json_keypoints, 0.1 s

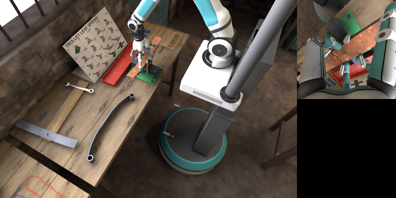R 473 14 984, -19 0 -98, 98 0 -19, 52, tips 0 -34 136, 111 -36 131, 20 28 135, -20 28 135, -113 -37 129. Base. Camera 30 793 1923, 25 -47 -85, -88 -47 0
{"arm": {"points": [496.1, 14.6, 1102.2, 438.1, 14.5, 991.2, 508.9, 14.2, 977.6], "thumb": [0.0, -33.9, 135.6], "index": [111.0, -36.4, 130.9], "middle": [19.6, 27.9, 134.9], "ring": [-19.6, 28.0, 135.0], "little": [-113.0, -36.8, 129.0]}, "base": [0.0, 0.0, 0.000]}

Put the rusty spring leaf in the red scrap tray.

{"arm": {"points": [489.6, 14.4, 1101.5, 432.4, 14.4, 990.0, 503.2, 14.1, 976.9], "thumb": [0.0, -33.8, 135.6], "index": [112.5, -37.1, 129.3], "middle": [20.1, 27.7, 135.0], "ring": [-20.1, 27.7, 135.1], "little": [-113.2, -36.9, 128.8]}, "base": [0.1, 0.1, 0.000]}
